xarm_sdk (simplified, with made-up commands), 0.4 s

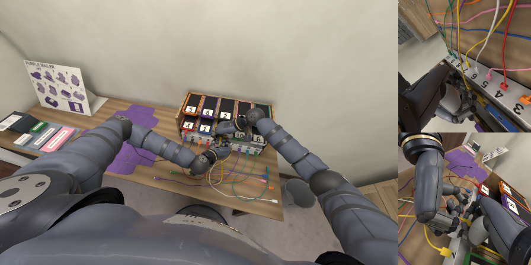R 494 -2 98, -8 5 -100, 2 100 5, 1, tips 17 35 106, 18 57 108, 6 45 64, -10 43 56, -22 41 51. L 480 -4 114, 96 13 -26, 0 91 42, 7, tips 17 -31 106, 18 -63 108, 6 -44 75, -10 -40 66, -21 -39 59. Base. Head 14 55. Camera 119 17 690, 56 14 -82, 24 -97 0
right.set_servo_cartesian([494.5, -1.7, 98.3, 177.1, -4.7, 179.4])
right.set_gripper_position(10)
right.move_thumb(17.4, 34.7, 106.1)
right.move_index(18.3, 57.1, 108.4)
right.move_middle(6.3, 44.5, 63.5)
right.move_ring(-10.3, 42.8, 56.3)
right.move_little(-22.0, 41.2, 51.3)
left.set_servo_cartesian([479.7, -4.1, 114.2, 121.9, 60.1, 125.9])
left.set_gripper_position(59)
left.move_thumb(17.1, -31.4, 106.4)
left.move_index(17.9, -62.5, 107.9)
left.move_middle(6.5, -43.6, 74.5)
left.move_ring(-9.9, -40.2, 65.9)
left.move_little(-21.4, -39.2, 59.2)
base.move(0.0, 0.0, 0.0)
head.move(13.8, 55.0)

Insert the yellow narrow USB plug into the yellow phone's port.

right.set_servo_cartesian([493.8, -3.2, 99.8, 177.1, -4.5, 179.2])
right.set_gripper_position(3)
right.move_thumb(20.2, 55.4, 92.7)
right.move_index(23.4, 37.3, 93.9)
right.move_middle(6.3, 44.6, 64.0)
right.move_ring(-10.4, 43.0, 55.9)
right.move_little(-21.6, 41.2, 51.3)
left.set_servo_cartesian([480.6, -3.7, 113.1, 122.1, 60.1, 126.0])
left.set_gripper_position(57)
left.move_thumb(17.0, -32.0, 106.5)
left.move_index(17.6, -62.1, 107.7)
left.move_middle(6.4, -43.6, 74.6)
left.move_ring(-9.9, -40.3, 66.1)
left.move_little(-21.0, -39.2, 59.3)
head.move(13.9, 55.0)
